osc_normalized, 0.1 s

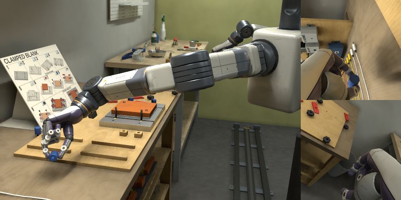R 505 -248 162, 4 3 -100, 91 41 5, 17, tips 15 25 124, 15 69 125, 6 43 74, -10 41 66, -22 39 59. L 297 795 75, -52 48 -71, -64 -77 -5, 7, tips 15 -32 124, 16 -62 125, 7 -45 63, -10 -42 57, -22 -41 51. Base. Camera -495 1221 494, 68 -68 -29, -70 -71 3

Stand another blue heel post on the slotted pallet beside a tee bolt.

[0.000, 0.000, 0.000, 0.000, 0.000, 0.000, 0.66, 0.000, 0.000, 0.000, 0.000, 0.000, 0.000, 0.000, 0.000, 0.000, 0.000, 0.000, 0.000, 0.000, 0.000, 0.000, 0.013, -0.054, 0.066, -0.036, -0.032, -0.026, 1.00, 0.000, 0.000, 0.000, 0.000, 0.000, 0.000, 0.000, 0.000, 0.000, 0.000, 0.000, 0.000, 0.000, 0.000, 0.000, 0.000, 0.000, 0.000]
